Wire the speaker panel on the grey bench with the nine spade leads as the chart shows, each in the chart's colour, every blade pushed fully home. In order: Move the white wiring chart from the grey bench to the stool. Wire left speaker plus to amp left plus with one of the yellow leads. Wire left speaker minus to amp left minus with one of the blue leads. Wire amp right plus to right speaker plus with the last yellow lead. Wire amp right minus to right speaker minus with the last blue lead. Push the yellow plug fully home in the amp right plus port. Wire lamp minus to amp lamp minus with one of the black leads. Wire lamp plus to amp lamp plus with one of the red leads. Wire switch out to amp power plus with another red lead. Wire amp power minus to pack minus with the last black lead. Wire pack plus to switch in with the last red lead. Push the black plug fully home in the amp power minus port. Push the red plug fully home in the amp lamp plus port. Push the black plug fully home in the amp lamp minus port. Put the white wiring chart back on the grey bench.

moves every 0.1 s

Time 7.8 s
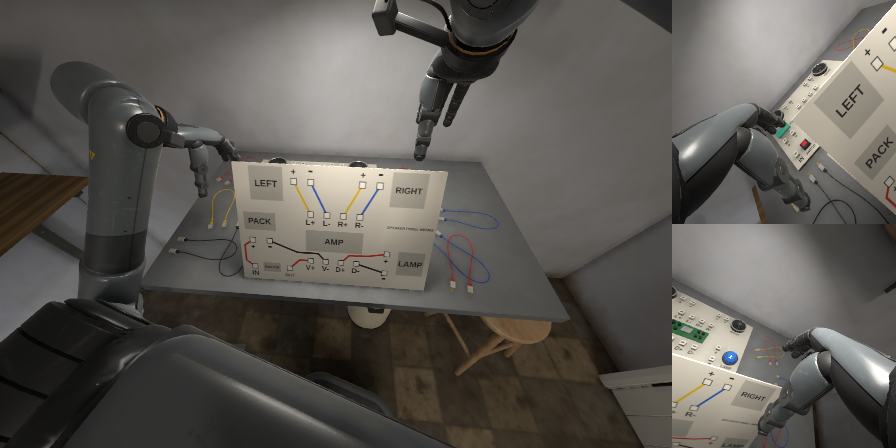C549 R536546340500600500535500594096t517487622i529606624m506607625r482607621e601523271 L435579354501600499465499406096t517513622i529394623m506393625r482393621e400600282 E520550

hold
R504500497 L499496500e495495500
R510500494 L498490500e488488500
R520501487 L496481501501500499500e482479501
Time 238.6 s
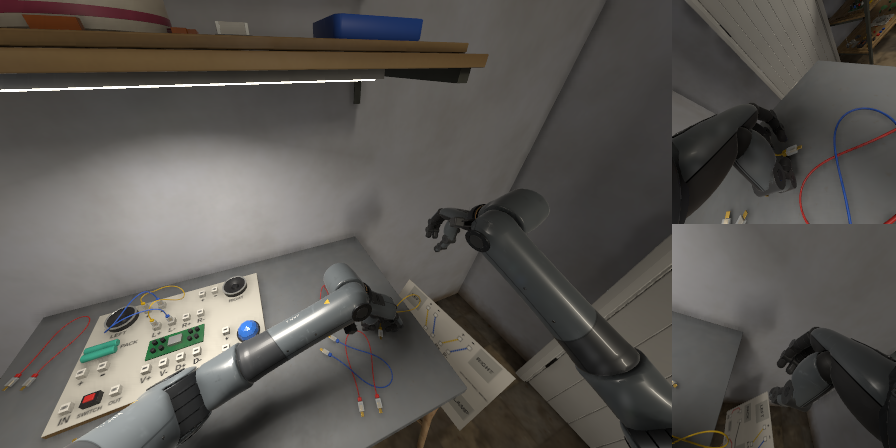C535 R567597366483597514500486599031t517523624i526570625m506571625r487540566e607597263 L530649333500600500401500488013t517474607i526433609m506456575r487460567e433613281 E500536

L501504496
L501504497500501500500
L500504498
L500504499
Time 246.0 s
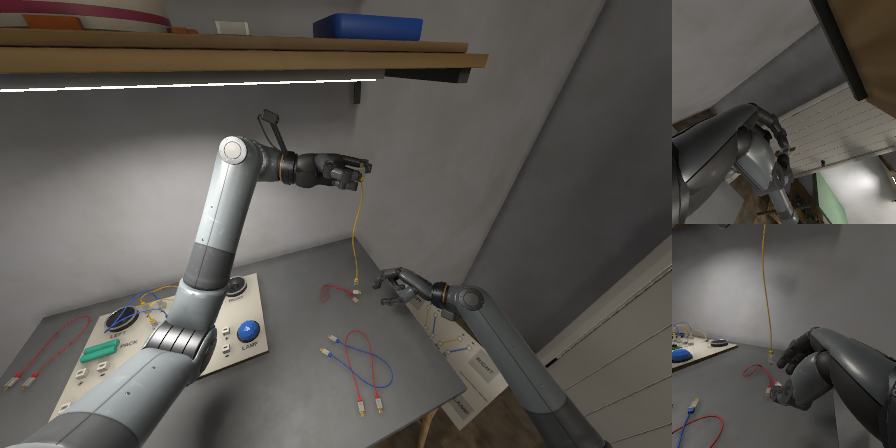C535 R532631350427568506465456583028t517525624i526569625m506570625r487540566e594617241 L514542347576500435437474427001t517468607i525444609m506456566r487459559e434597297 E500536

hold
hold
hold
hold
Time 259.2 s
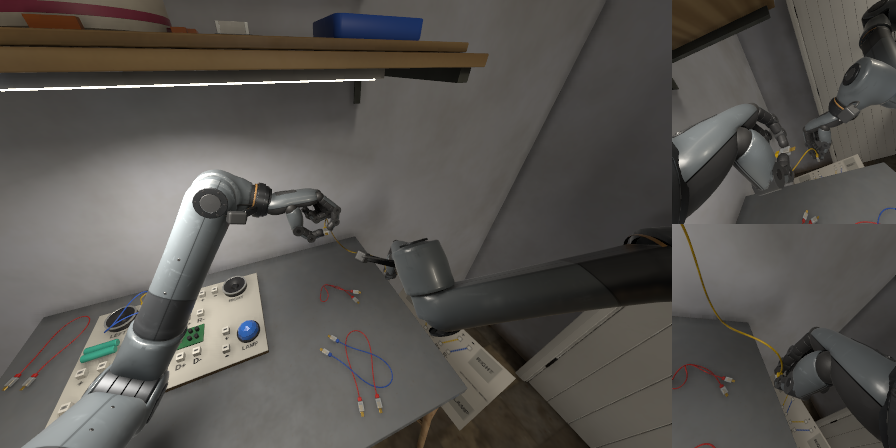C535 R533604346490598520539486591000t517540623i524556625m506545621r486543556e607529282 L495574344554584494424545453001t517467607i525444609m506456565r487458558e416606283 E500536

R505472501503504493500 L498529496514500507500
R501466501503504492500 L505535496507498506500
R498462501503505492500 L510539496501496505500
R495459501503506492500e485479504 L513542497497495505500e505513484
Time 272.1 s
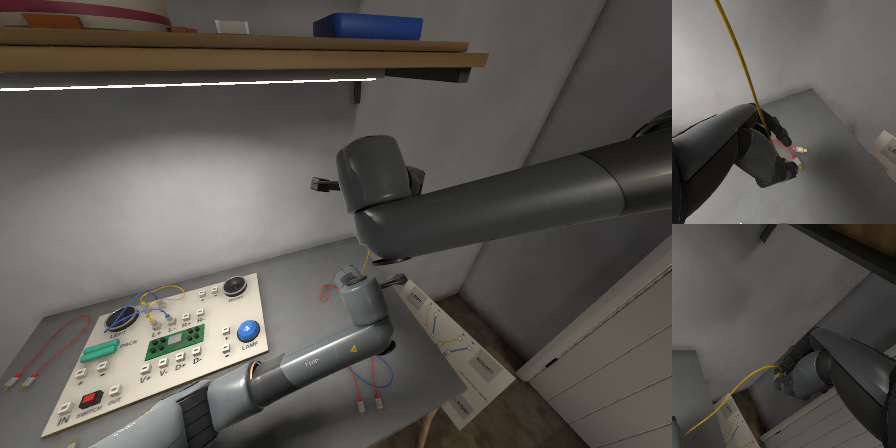C535 R530560347524592529548462579000t517539624i524555625m506545621r486543556e591508284 L516630351526593524549508413013t517474623i525435624m506456574r487460565e439616278 E500536

L499500498
L497500496t500502500r500500501
L496501494
L495501494
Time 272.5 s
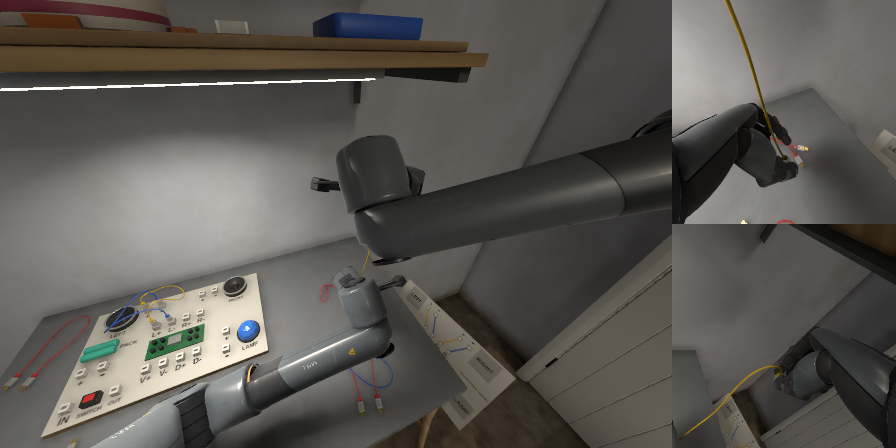C535 R530560347524592529548462579000t517539624i524555625m506545621r486543556e591508284 L515630349527593524549508413015t517476624i525432625m506456575r487460567e438617277 E500536

L496500495
hold
hold
L500501500
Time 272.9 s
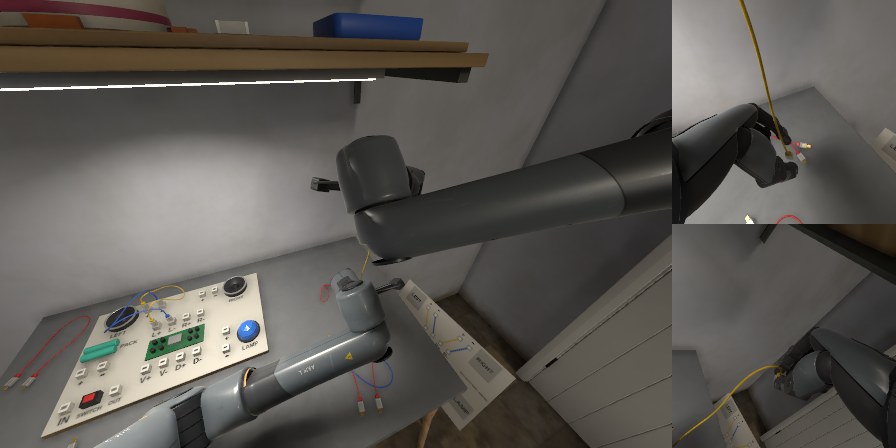C535 R530560347524592529548462579000t517539624i524555625m506545621r486543556e591508284 L514630348527593524549508413015t517476623i525432625m506456575r487460567e437617276 E500536

L499501500
L497501500
hold
hold
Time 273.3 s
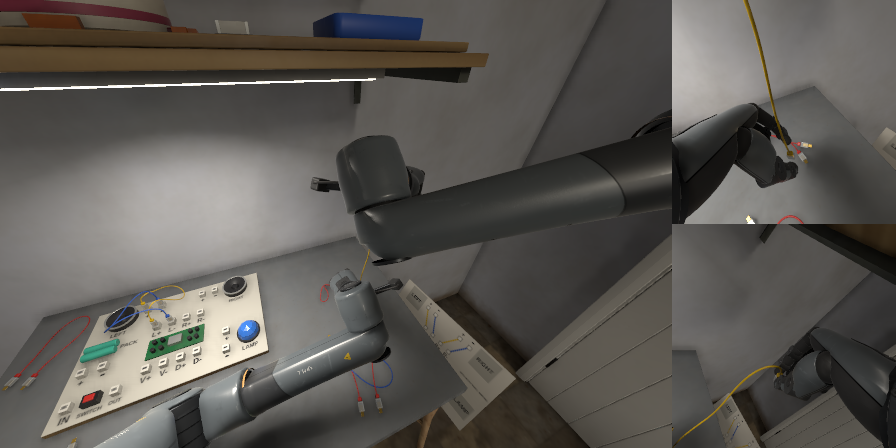C535 R530560347524592529548462579000t517539624i524555625m506545621r486543556e591508284 L513630348527593524549508413015t517476623i525432625m506456575r487460567e436617275 E500536

hold
Lt500497500i500502500
Lt500495500i500505500
Lt500495500
Lt500496500i500505500
Lt500496500i500505500
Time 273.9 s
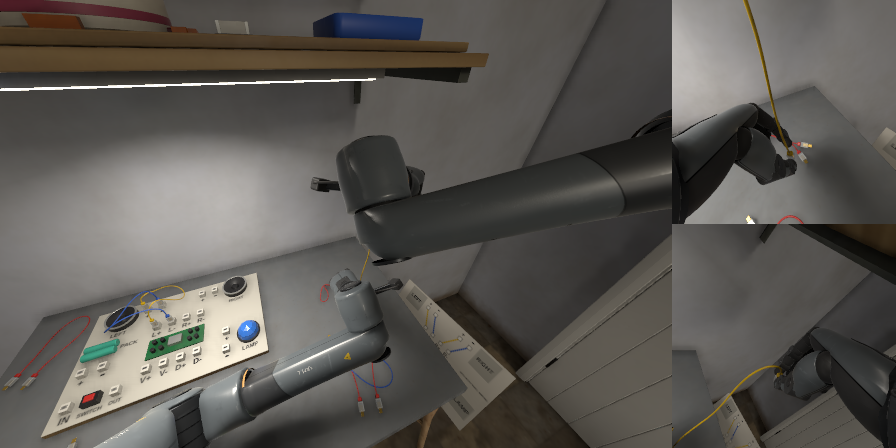C535 R530560347524592529548462579000t517539624i524555625m506545621r486543556e591508284 L513630348527593524549508413008t517471623i525437625m506456575r487460567e436617275 E500536

Li500505500
Lt500496500i500505500
Lt500496500i500505500
Lt500496500i500505500
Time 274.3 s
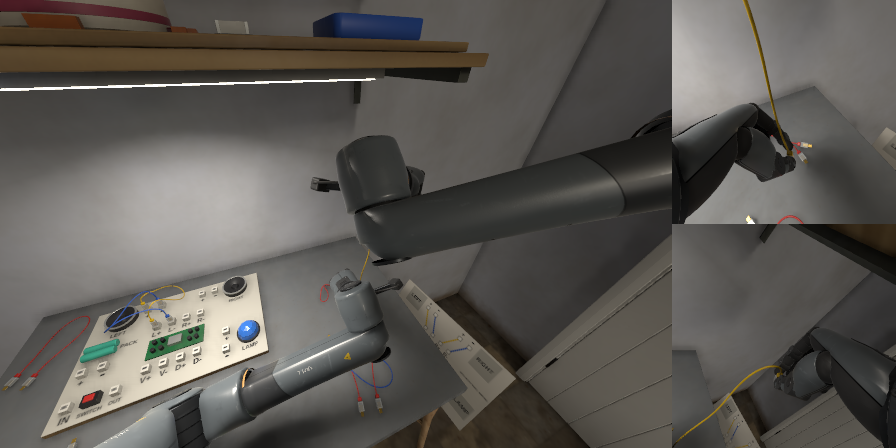C535 R530560347524592529548462579000t517539624i524555625m506545621r486543556e591508284 L513630348527593524549508413000t517466623i524443625m506456575r487460567e436617275 E500536

Lt500496500i500506500
Lt500499500i500503499
Lt501492497i499509496m500500499r500500498
Lt502485494i499515492m500500497r500500497
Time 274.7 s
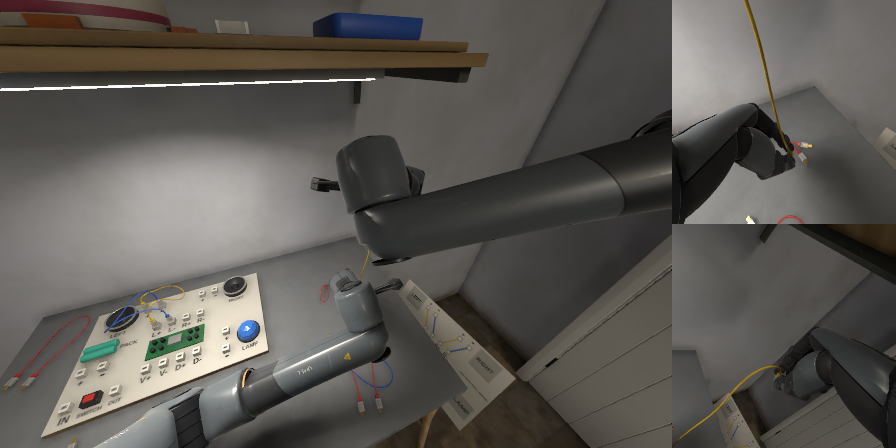C535 R530560347524592529548462579000t517539624i524555625m506545621r486543556e591508284 L513630348527593524549508413000t517465624i524446625m506456574r487460566e436617275 E500536

Lt502482493i498516492r500500497
Lt503482494i499516493m500500497r500500497
Lt504483494m500500497r500500497
Lm500500497r500500497
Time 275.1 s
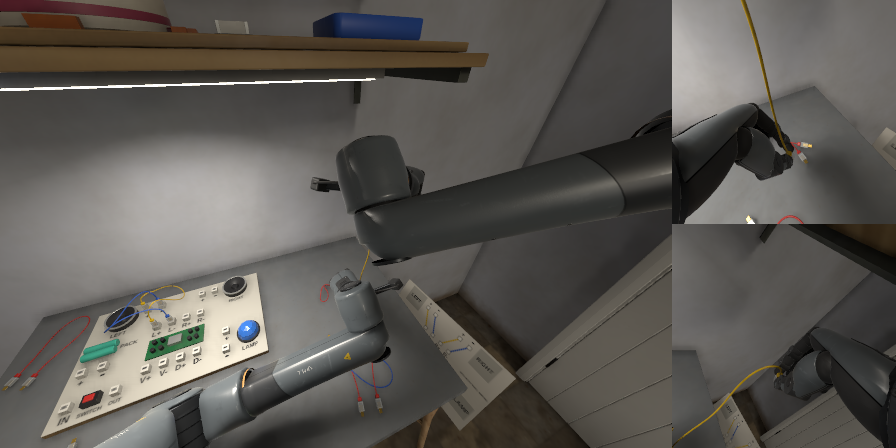C535 R530560347524592529548462579000t517539624i524555625m506545621r486543556e591508284 L513630348527593524549508413000t515462623i524447625m506456570r487460562e436617275 E500536

Lm500500497r500500497
hold
Lt506484494i499517492m500500497r500499497
R500500500 L499500500
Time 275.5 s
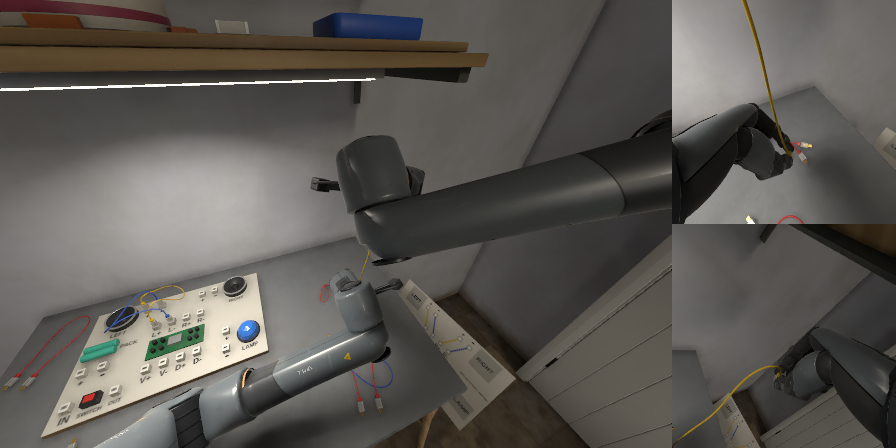C535 R530560347524592529548462579000t517539624i524555625m506545621r486543556e591508284 L513630348527593524549508413000t515462623i524447625m506456566r487459558e436617275 E500536

R500502502500497500500 L496498504m500500497
R500505505501494501500 L491496510499501499500r500499499
R500510509503488501500 L484493518497502498500
R500514512504483501500 L477489526496503498500
